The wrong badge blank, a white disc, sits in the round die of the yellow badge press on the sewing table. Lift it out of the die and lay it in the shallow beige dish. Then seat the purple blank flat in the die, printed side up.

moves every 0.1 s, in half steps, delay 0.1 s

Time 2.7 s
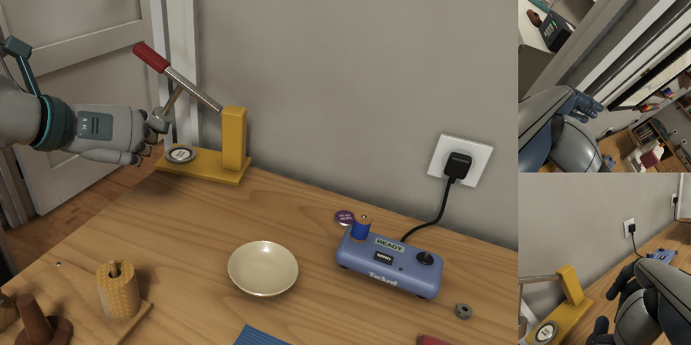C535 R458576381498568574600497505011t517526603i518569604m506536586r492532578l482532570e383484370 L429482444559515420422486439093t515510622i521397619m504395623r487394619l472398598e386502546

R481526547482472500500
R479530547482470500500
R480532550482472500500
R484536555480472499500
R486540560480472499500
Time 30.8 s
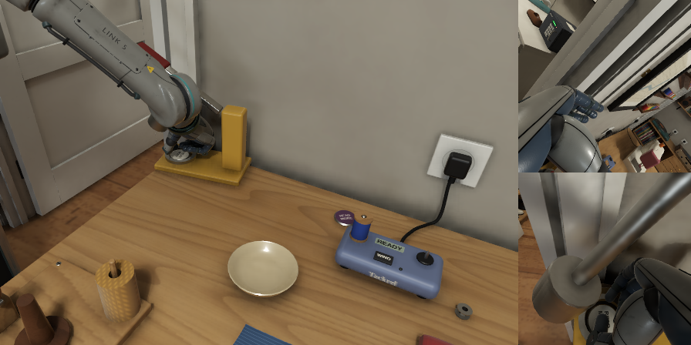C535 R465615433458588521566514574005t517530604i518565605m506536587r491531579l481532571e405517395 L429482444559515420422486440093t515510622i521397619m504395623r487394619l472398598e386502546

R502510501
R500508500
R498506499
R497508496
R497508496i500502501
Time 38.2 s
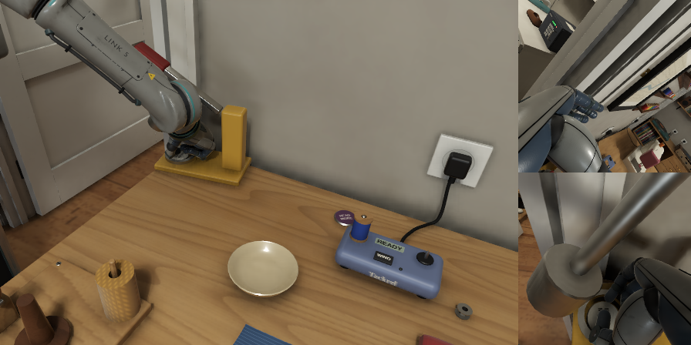C535 R464616432458588521566514574000t517535603i518563604m506533576r492529569l483531561e405518395 L429482444559515420422486440093t515510622i521397619m504395623r487394619l472398598e386502546

R499494497t500502500
R500492500e499494493
R500494500t500502501i500497500m500503511r499502509l499502510
R499494497t500502501i500496500
R499494497t500502501
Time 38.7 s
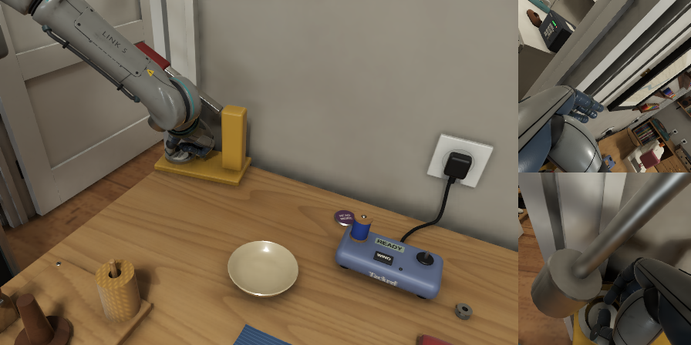C535 R464615431458588521566514574000t517538604i519558604m506535584r491531576l482532568e404516394 L429482444559515420422486440093t515510622i521397619m504395623r487394619l472398598e386502546

R498492499t500503500i501496499
R498492499i501496499m500501501
R499494497t500502500i501496499
R497496496t500499499i500499499
R497496496t500502498i500497498m500499496r501499496l501499498
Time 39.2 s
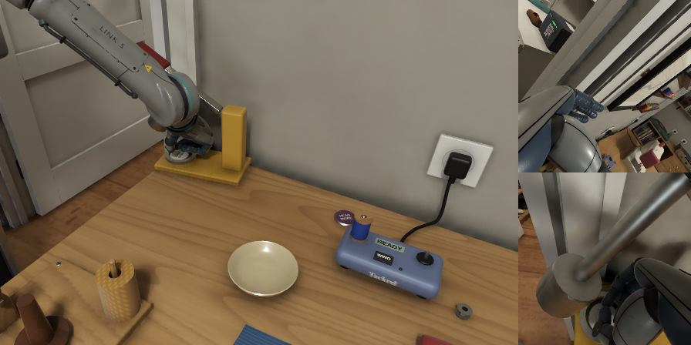C535 R463613431458588521566514574000t517540604i520554603m506536587r491531579l482532570e404514393 L429482444559515420422486440093t515510622i521397619m504395623r487394619l472398598e386502546

R499494497501500498500m500498496l501499496
R499494497504500497500m500498496r500499496
R498494499504500497500t500501500m500498496r500499496l501499496
R496496498504500497500m500499496r500499496l501500497
R497496496m500499496r500499496
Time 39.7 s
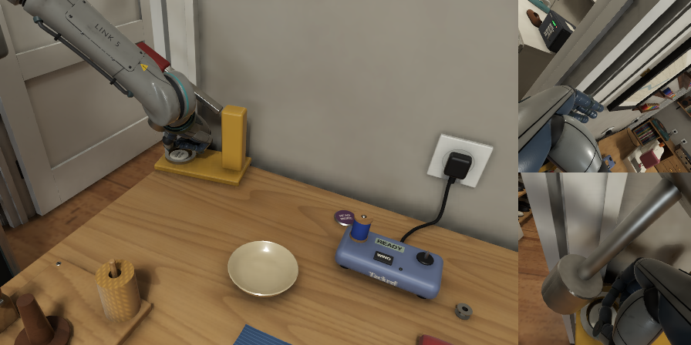C535 R463612430460589523566511574000t517541603i520552602m507534581r492530573l483531564e403512392 L429482444559515420422486440093t515510622i521397619m504395623r487394619l472398598e386502546

R497496496504500497500r500500497
R497496496504500496500r500500497
R497496496505500494500r500500498
R499496497507500495500
R499498497507500495500
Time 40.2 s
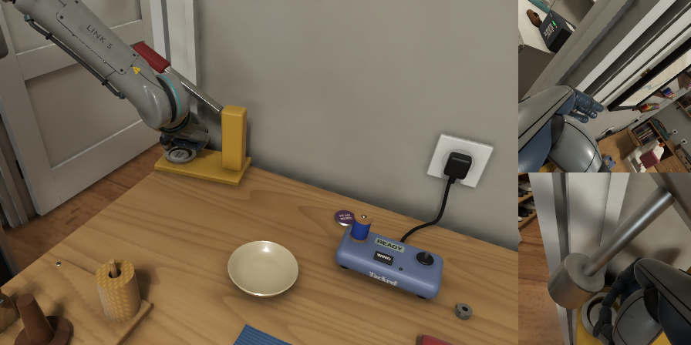C535 R462610430464589527567505575000t517541603i520552602m507533578r492530571l483531563e403511388 L429482444559515420422486440093t515510622i521397619m504395623r487394619l472398598e386502546

hold
R498500499503500499500
hold
hold
R497502501497500501500i500499500
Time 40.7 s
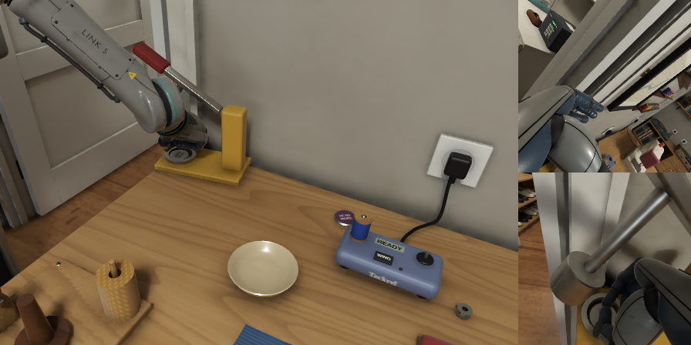C535 R462610429465589529567502575000t517541603i520552602m507533578r492530571l483531563e403511386 L429482444559515420422486440093t515510622i521397619m504395623r487394619l472398598e386502546

R497506501496500503500t500496502i499505502m500501502r500500501l500500502
R499512502t499485505i497518505m500501504r500501503l500500504
R502518505t497478504i496526504m500502507r499502504l500500505
R503518504t498480502i497522502m499502507r500501503l500501503
R502512501t499489499m500501503r500501503l500501502
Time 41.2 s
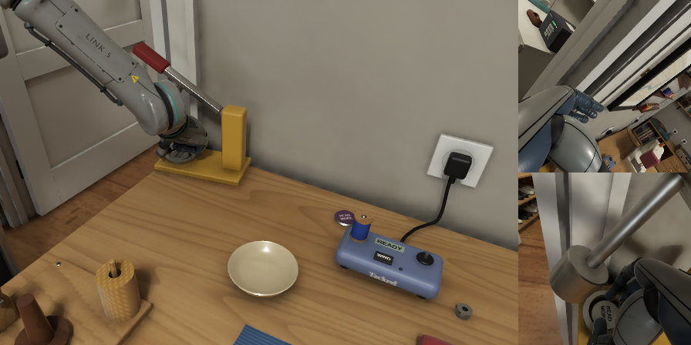C535 R462614430464589528566504575020t515521608i516576607m506535585r491531575l482531567e404513388 L429482444559515420422486440093t515510622i521397619m504395623r487394619l472398598e386502546

R500506500t501495499m500501502r500500502l500501502
R500502500l500501502
Rr500500501l500501502
Rl500500502
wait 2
R500506500l500500501
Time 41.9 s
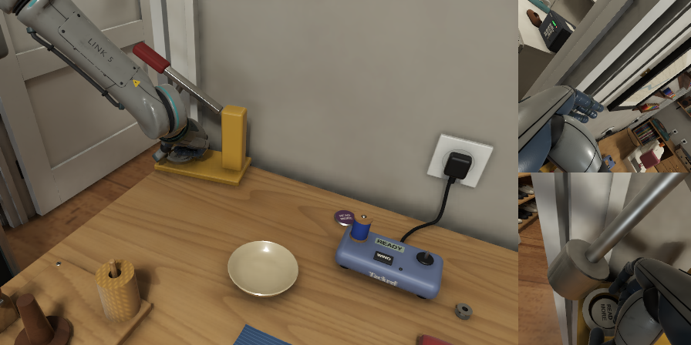C535 R462615430464589528567504575027t516516607i516580606m506536587r492532578l482532570e404514388 L429482444559515420422486440093t515510622i521397619m504395623r487394619l472398598e386502546

R498512499
R498514499
R499510497
R497508496
R497508496
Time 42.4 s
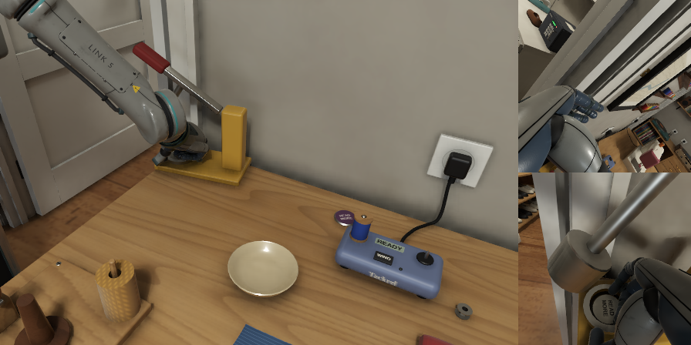C535 R462617429464589528567503575027t516516607i516579606m506536587r492532578l482532570e404515387 L429482444559515420422486440093t515510622i521397619m504395623r487394619l472398598e386502546

R496506498i500501501
R496504498
R496504498i499501501
R497504496i499501501
R496504496
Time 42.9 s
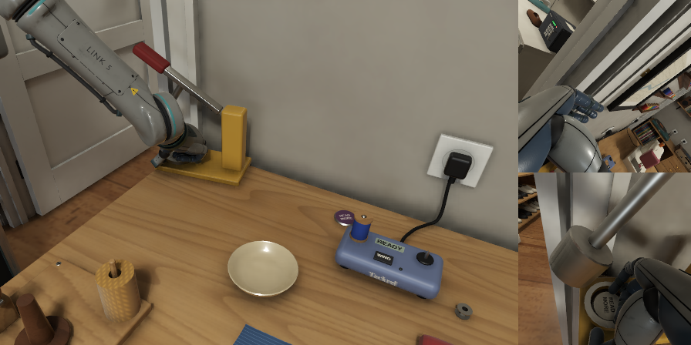C535 R461617429464589528567503574028t516516607i516581606m506536587r492532578l482532570e404515387 L429482444559515420422486440093t515510622i521397619m504395623r487394619l472398598e386502546

Ri499500501
hold
hold
R497502496i500498501e499498493
R497500496
R498498499i500497500
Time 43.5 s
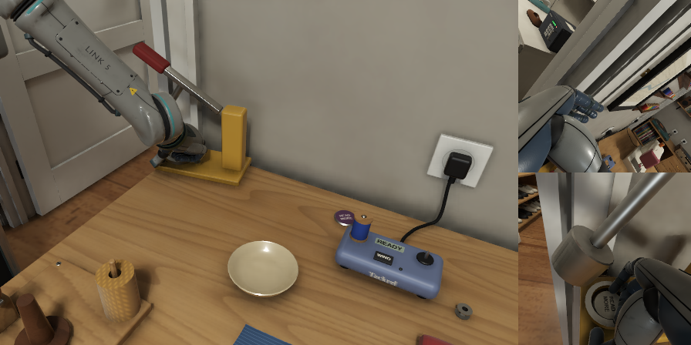C535 R461617429464589528567503575029t516516607i516583607m506536587r492532578l482532570e404514386 L429482444559515420422486440093t515510622i521397619m504395623r487394619l472398598e386502546

R498496499i500496500
R498496499i500496500
R498494499i500495499
R499494497
R499494497
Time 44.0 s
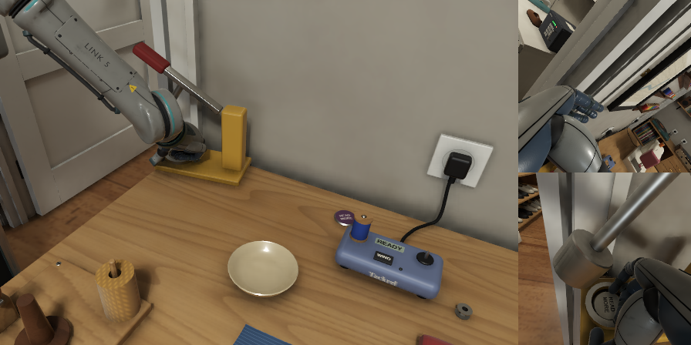C535 R461616429464589528566504575028t516516607i515582608m506536587r492532578l482532570e404513386 L429482444559515420422486440093t515510622i521397619m504395623r487394619l472398598e386502546

R499494497i501494499
hold
R497498496i501493498
hold
hold
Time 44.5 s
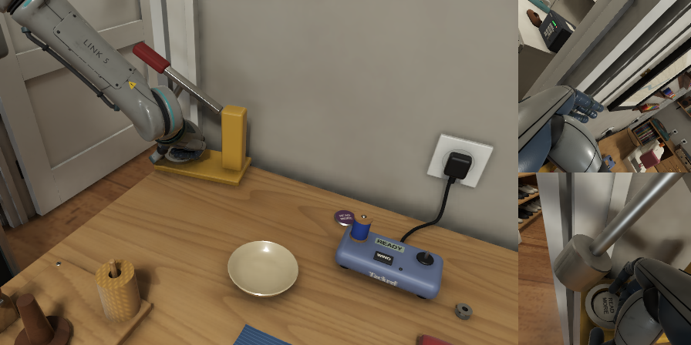C535 R461615428464589528566504575028t516516607i516582607m506536587r492532578l482532570e404512386 L429482444559515420422486440093t515510622i521397619m504395623r487394619l472398598e386502546

R499500497
Rt500501500i500495499
Rt500504499i500494499m500500498r500499498l501500499
R499500497501500498500t500506499i501491499m500498496r500499496l501499497
Rm500498496l502499496
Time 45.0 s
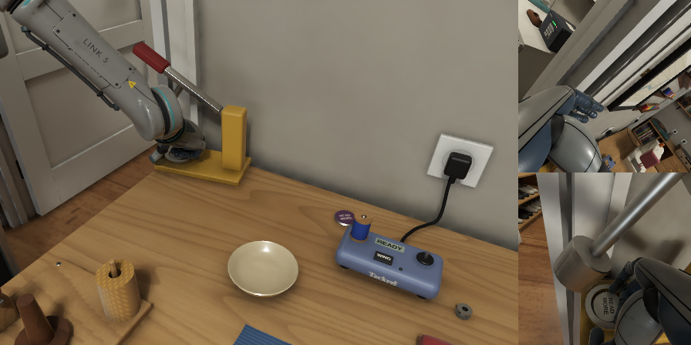C535 R461614428464589528566503575026t516518606i516582607m506536586r492531578l482532570e404512386 L429482444559515420422486440093t515510622i521397619m504395623r487394619l472398598e386502546

R501500498503500499500t500503500m500498496r500499496l502499496
R499500497m500498496r500499496l502500496
Ri500493498m500498496r500499496l501499496
Rm500499496r500499496l501499496
Rm500499496r500499496l500499496
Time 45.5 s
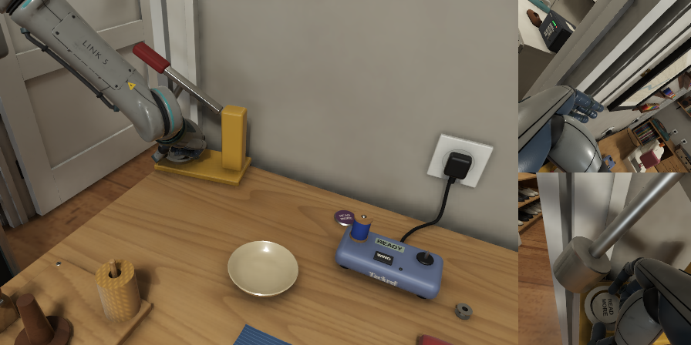C535 R461614429465589529566502575019t516522606i516580607m507533579r492530572l484530563e404513385 L429482444559515420422486440093t515510622i521397619m504395623r487394619l472398598e386502546

Rt500497500i500499500m500504508r499502506l498502509
R499500497t500500499i500497499m500503508r499502506l499503509
R499498497501500498500t501503499i501494499m500502503r500501501l500502504
R500498500t501504499i501492499m500498496r500499496l502500497
R500498500501502498500t500504499i501492498m500498496
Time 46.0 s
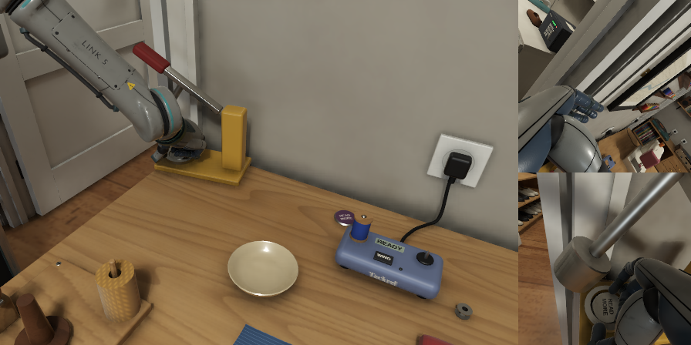C535 R461614429465589529566501575020t516523605i516580607m507535583r491531575l483532567e404512385 L429482444559515420422486440093t515510622i521397619m504395623r487394619l472398598e386502546

Rt500502499m500499496r500499496l501499496
Ri501494497m500499496r500499496l501499496
Rm500499496r500499496
Rt500495501i500502500m500503508r500502505l499501506
R502500501t499491502i499506501m500503509
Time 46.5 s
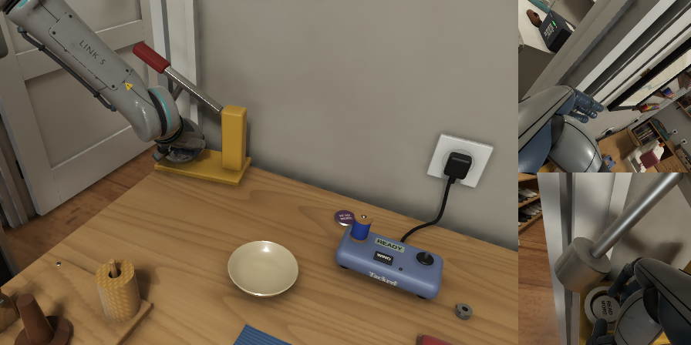C535 R461614428466589530567500574012t517526604i517573604m507533577r492529570l483530561e403512384 L429482444559515420422486440093t515510622i521397619m504395623r487394619l472398598e386502546

R504502506496500503500
R506506510492500507500r500501503
R506510510l500501502
R504512506l500501503
R501512498500500500500
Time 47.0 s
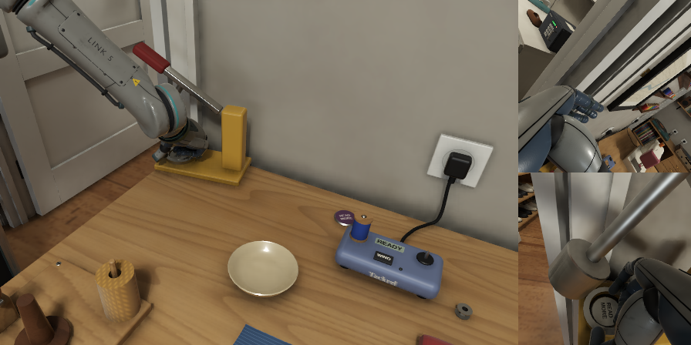C535 R462615430463589527567505574025t516517607i516579605m507536586r492532578l482532569e404514388 L429482444559515420422486440093t515510622i521397619m504395623r487394619l472398598e386502546

R499510497
R499506497
R498504499
R496504498i500501500
R497502496
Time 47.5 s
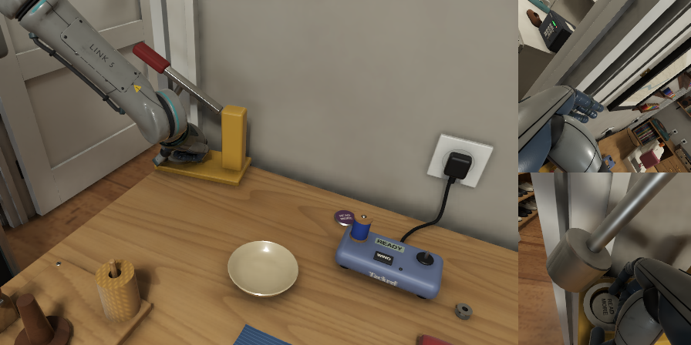C535 R462617430463589527567505574025t516517607i516578605m507536586r492532578l482532570e405515388 L429482444559515420422486440093t515510622i521397619m504395623r487394619l472398598e386502546

Ri500501501
R497500496i500501501
hold
hold
hold
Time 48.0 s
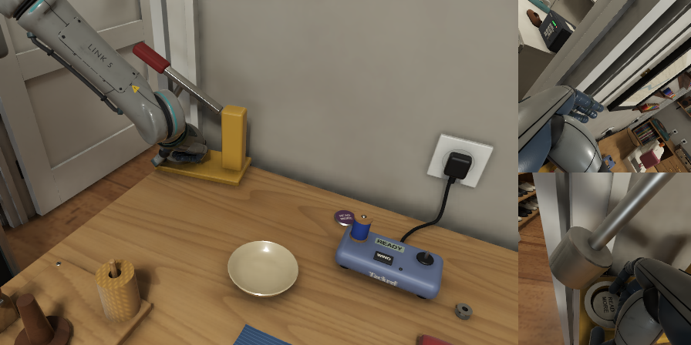C535 R461617429463589527567505574026t516517607i516581606m507536586r492532578l482532570e404515388 L429482444559515420422486440093t515510622i521397619m504395623r487394619l472398598e386502546

R500500500t501504498i500499500
R500498500499500502500
R500496500496500504500t501504498
R500494500493500505500t501504499
R501494503492500507500t501505499
R501492503492500507500
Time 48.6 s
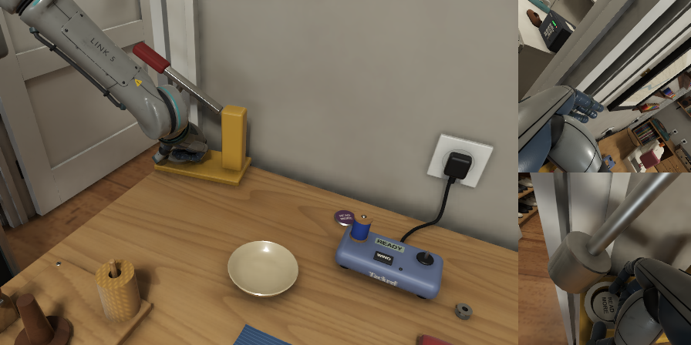C535 R461616429460589523566511574020t517524604i516581606m507536586r492532578l482532570e404514391 L429482444559515420422486440093t515510622i521397619m504395623r487394619l472398598e386502546

R502492501492500507500t500503500
R500492500492500507500t500502500
R500494500493500505500
R500494500496500504500t500499500
R500494500i500497500m500500499r500499498l500500499
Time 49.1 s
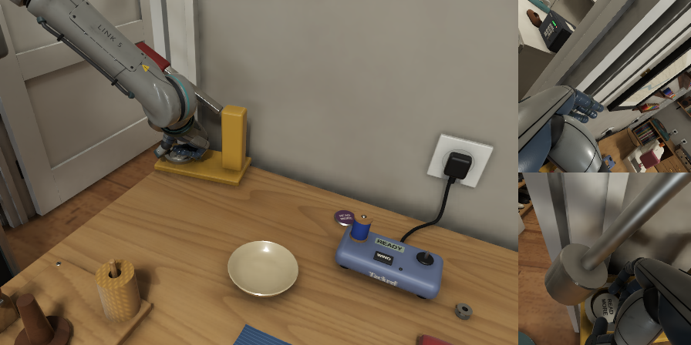C535 R461614429454587517566520573016t517527604i516580606m507536586r492532578l482532570e403514396 L429482444559515420422486440093t515510622i521397619m504395623r487394619l472398598e386502546

R500494500497500501500t500501500i500495500m500501501r500499500l500500501
Rt500501500
Ri501494500
Ri501494500
Ri501494500
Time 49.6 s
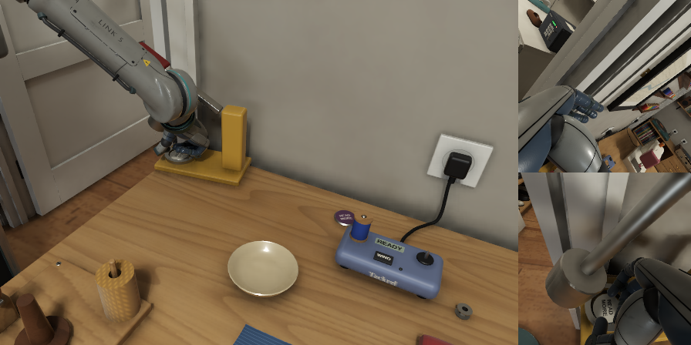C535 R461613429454587516566521573012t517527604i517572606m507537587r492531579l482532571e403513396 L429482444559515420422486440093t515510622i521397619m504395623r487394619l472398598e386502546

Rt500501500i500494499
Rt500497500i501495499
Rt500496500i501495499
Ri501495499
Ri501495499
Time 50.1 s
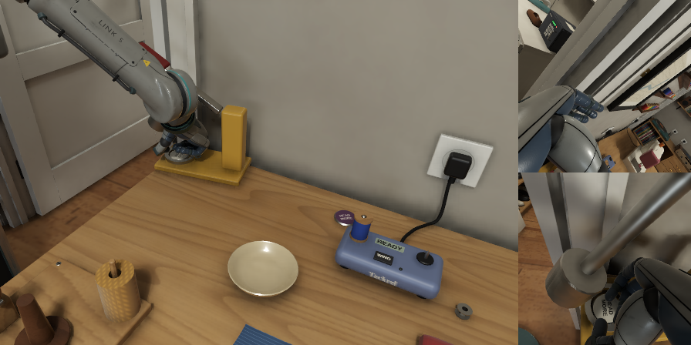C535 R461613429454587516566521573011t517524604i518564605m507537587r492531579l482532571e403513396 L429482444559515420422486440093t515510622i521397619m504395623r487394619l472398598e386502546

Ri500495499
Ri500496499
Ri500496500
Rt500501500i499506501
R498500499506498496500t499492503i497521503
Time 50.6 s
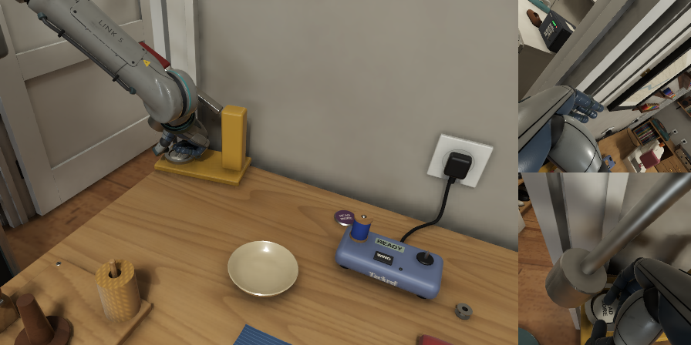C535 R461613429454587516566521573009t517524604i519559604m507537587r492531579l482532571e403513396 L429482444559515420422486440093t515510622i521397619m504395623r487394619l472398598e386502546

R498500499512498490500e503494468
R500500500514500489500t499493502
R502500501514502489500
R503504504512500490500
R503504504506500492500i500501500
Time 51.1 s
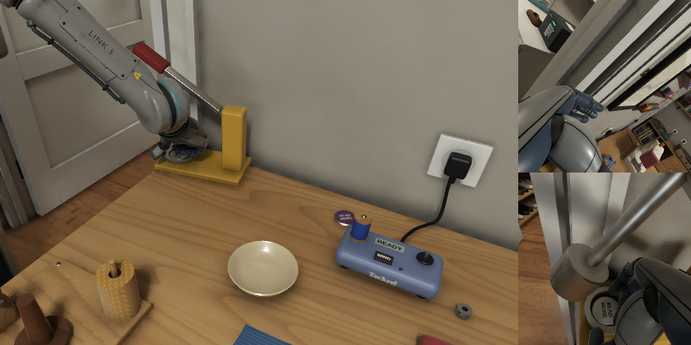C535 R462614429462589526566506575027t516516607i516579607m507537587r492531579l482532571e404513388 L429482444559515420422486440093t515510622i521397619m504395623r487394619l472398598e386502546

R503506504504500496500
R502506501
R501506503
R502506501
R500508500
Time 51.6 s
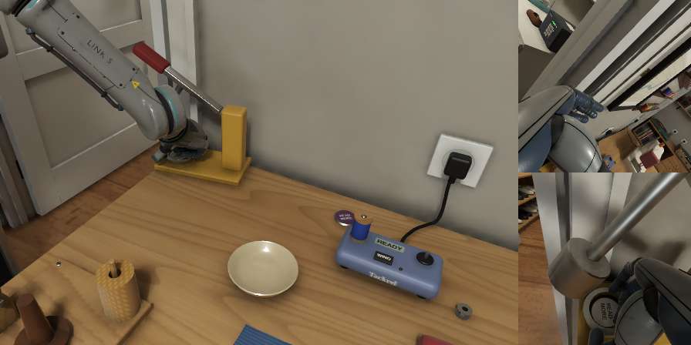C535 R462615430464589528566503575028t516516607i516580607m507537587r492531579l482532571e404514387 L429482444559515420422486440093t515510622i521397619m504395623r487394619l472398598e386502546

R498508499
R498508499
R498508499
R499508497
R497508496
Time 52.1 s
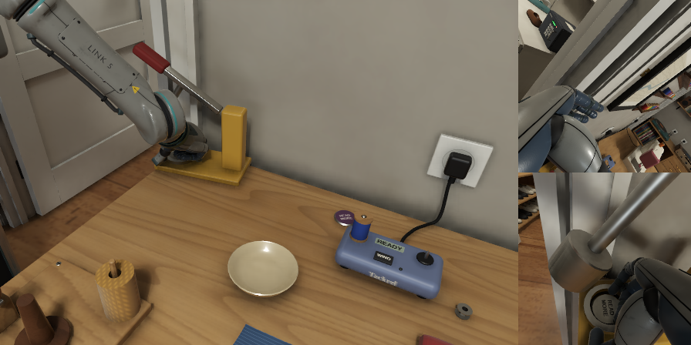C535 R462617430464589528567503575027t516516607i516579606m507537587r492531579l482532571e405515387 L429482444559515420422486440093t515510622i521397619m504395623r487394619l472398598e386502546

hold
R496504498i499502501
R496504498
R497504496
R497504496i499501501
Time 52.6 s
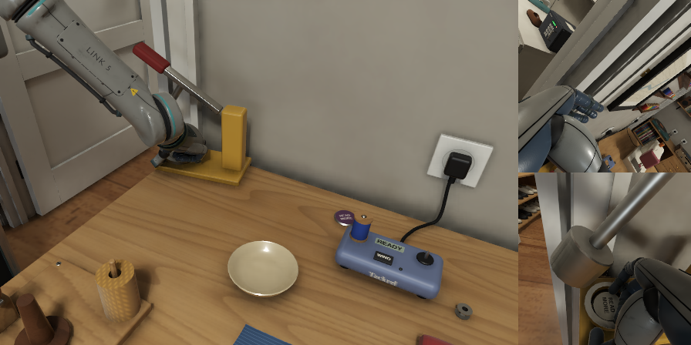C535 R461617429465589529567503575028t516516607i516580606m507537587r492531579l482532571e405515386 L429482444559515420422486440093t515510622i521397619m504395623r487394619l472398598e386502546

R497504496
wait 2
R497502496
R497498496496500503500i499499501
R498496499496500504500
R500494500495500506500i500497500
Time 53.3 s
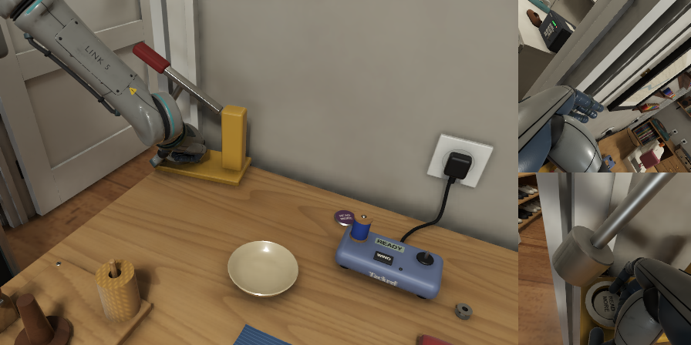C535 R461617429464589527567504575029t516516607i515583607m507537587r492531579l482532571e404514387 L429482444559515420422486440093t515510622i521397619m504395623r487394619l472398598e386502546

R500494500493500505500
R500492500493500505500i500497499
R500490500493500505500i500496499
R500490500493500505500
R498494499496500504500
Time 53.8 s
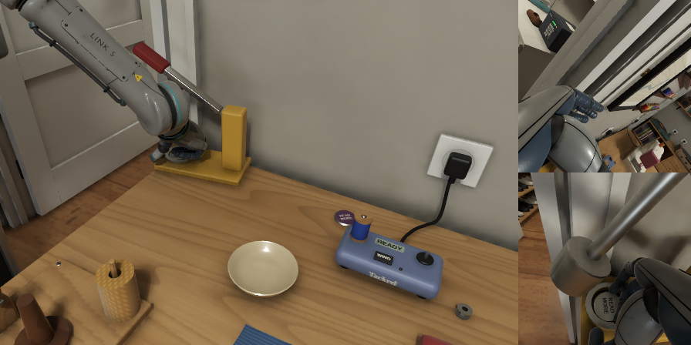C535 R461614429459589522566512574029t516516607i515582607m507537587r492531579l482532571e403513392 L429482444559515420422486440093t515510622i521397619m504395623r487394619l472398598e386502546

R497496496i500495499
R497494496
R497494496
R497496496i501494498
R497496496
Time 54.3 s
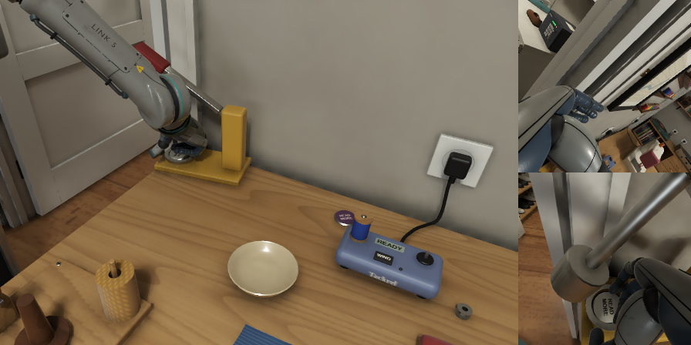C535 R461613428458588521566514574028t516516607i515582607m507537587r492531579l482532571e403511393 L429482444559515420422486440093t515510622i521397619m504395623r487394619l472398598e386502546

R496496496
R496498494i500494499
hold
R497502496
hold
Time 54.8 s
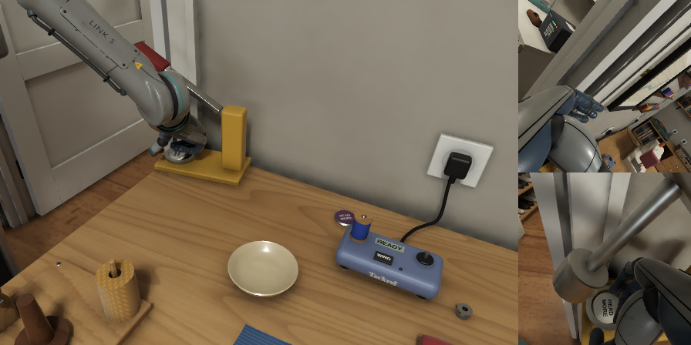C535 R460611428458588521566514574028t516516607i516581606m507537587r492531579l482532571e403511393 L429482444559515420422486440093t515510622i521397619m504395623r487394619l472398598e386502546

hold
R497500496500500500500i500494500
R496498496503500499500
R496498496504500497500e499494479
R495500493504500496500e501496476
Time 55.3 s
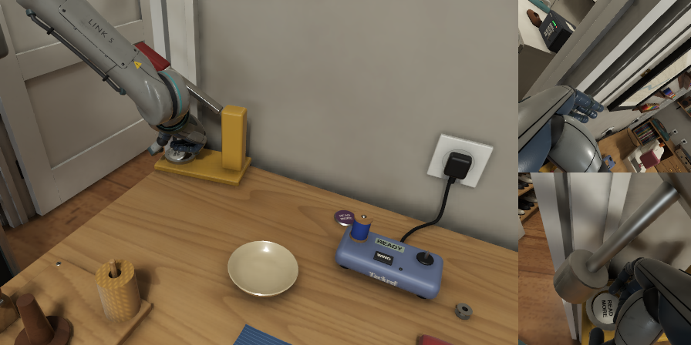C535 R460611428459588522566512574028t516516607i516580607m507537587r492531579l482532571e402510391 L429482444559515420422486440093t515510622i521397619m504395623r487394619l472398598e386502546

R495500493507500495500
R494502495507500495500
R494502495507500495500
R495502493505500494500
hold
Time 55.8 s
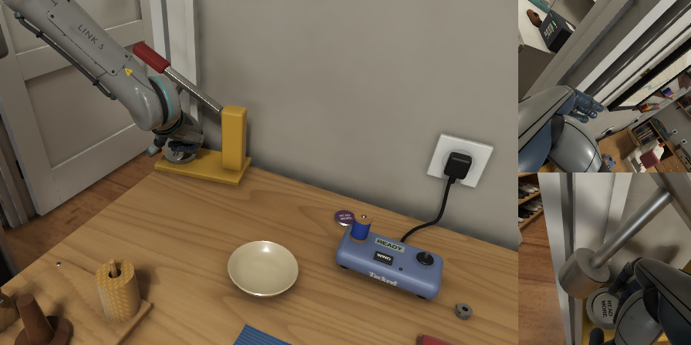C535 R460610427464589528567504574027t516516607i516580607m507537587r492531579l482532571e402508385 L429482444559515420422486440093t515510622i521397619m504395623r487394619l472398598e386502546

hold
hold
R497502496503500499500
R496502496506500496500i500496499
R496502496507500495500
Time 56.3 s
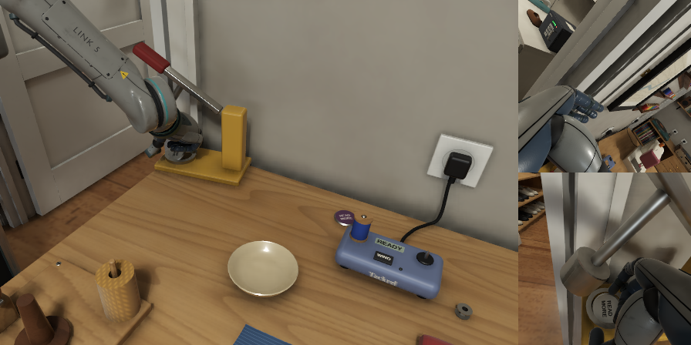C535 R460610427466589530567501575027t516516607i516579607m507537587r492531579l482532571e402508383 L429482444559515420422486440093t515510622i521397619m504395623r487394619l472398598e386502546

R494502495508500493500
R495502493508500493500i500497500
R495502493509500491500
R495502493511500492500
R496504494511500492500
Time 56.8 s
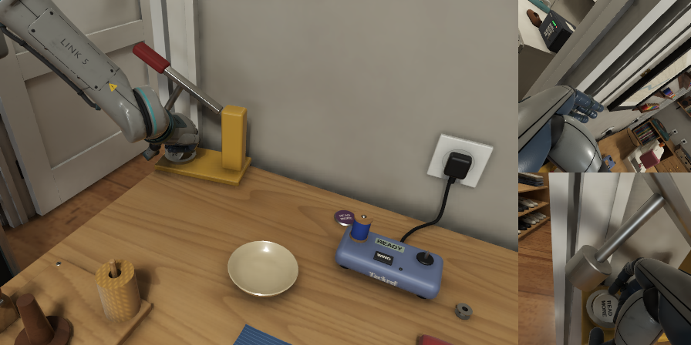C535 R459609426473589537566490574027t516516607i516579607m507537587r492531579l482532571e401509375 L429482444559515420422486440093t515510622i521397619m504395623r487394619l472398598e386502546

hold
Ri500497500
hold
hold
Ri500497499
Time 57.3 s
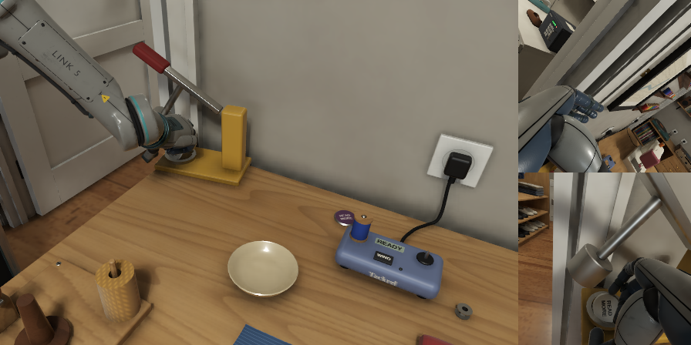C535 R459610426475588540566485574027t516516607i516580607m507537587r492531579l482532571e401509373 L429482444559515420422486440093t515510622i521397619m504395623r487394619l472398598e386502546

R497502496501500498500
R496502496505500494500
R496504494511500492500
R496504494511500492500i500498500
R496504496511500492500
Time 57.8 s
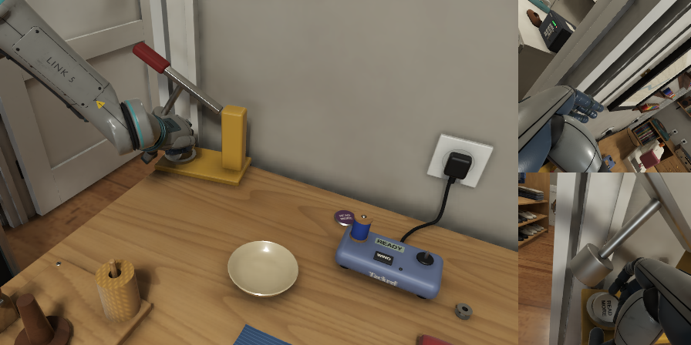C535 R458609425479587545565478573027t516516607i516580606m507537587r492531579l482532571e401511368 L429482444559515420422486440093t515510622i521397619m504395623r487394619l472398598e386502546

R496506496511502492500
R496506494509502491500
R495504493509500491500
R496504496507500495500
R496504498504500497500e497512483
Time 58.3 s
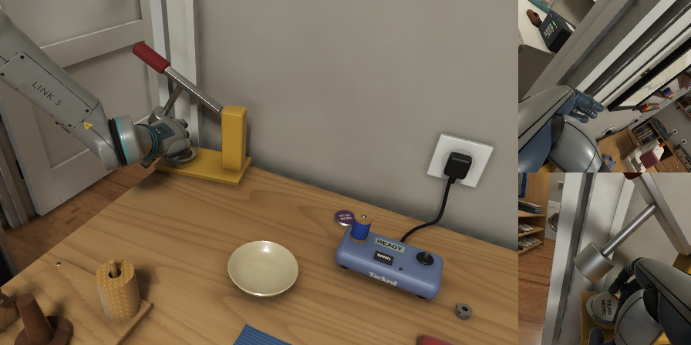C535 R457610424486584552563467570028t516516607i516580607m507537587r492531579l482532571e400515361 L429482444559515420422486440093t515510622i521397619m504395623r487394619l472398598e386502546

R498504499
hold
hold
R498504499504500497500
R497504496507500495500
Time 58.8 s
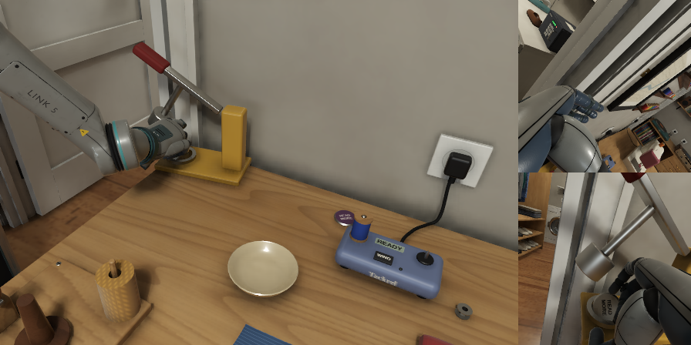C535 R457610424487584553562465570028t516516607i516580607m507537587r492531579l482532571e399516359 L429482444559515420422486440093t515510622i521397619m504395623r487394619l472398598e386502546

R496506496508500493500
R496506496507500495500
R497506496507500495500
R497506496505500494500
R497506496504500497500
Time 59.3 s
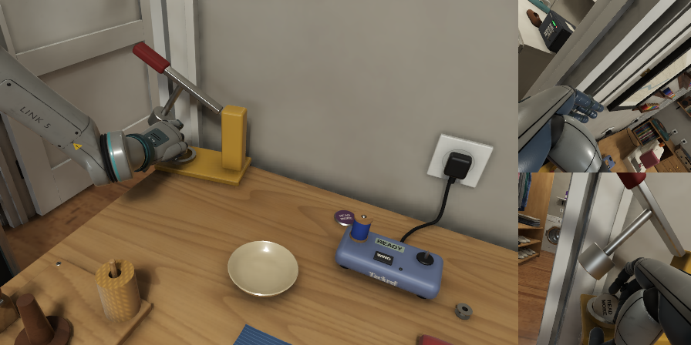C535 R457610424492580559560456567028t516516607i516580607m507537587r492531579l482532571e398520354 L429482444559515420422486440093t515510622i521397619m504395623r487394619l472398598e385502546

R498504499
R500504500
hold
hold
R498504499i500496500
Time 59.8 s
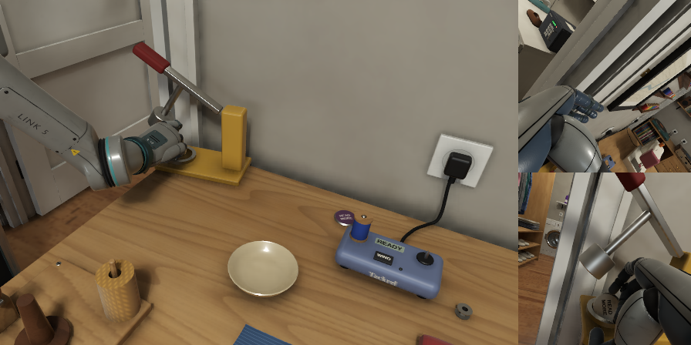C535 R457610424493579560559455566028t516516607i516580607m507537587r492531579l482532571e398520354 L429482444559515420422486440093t515510622i521397619m504395623r487394619l472398598e386502546

R497504496
R497504496
R497504496
R497504496
Ri500497500
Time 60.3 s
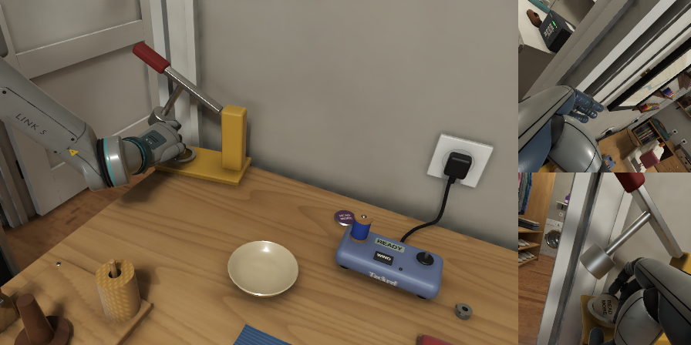C535 R456610423493579561559455566027t516516607i516580607m507537587r492531579l482532571e398520353 L429482444559515420422486440093t515510622i521397619m504395623r487394619l472398598e386502546

R498504499
hold
Ri500498500
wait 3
Ri500499500
R500502500
hold
Ri499499500
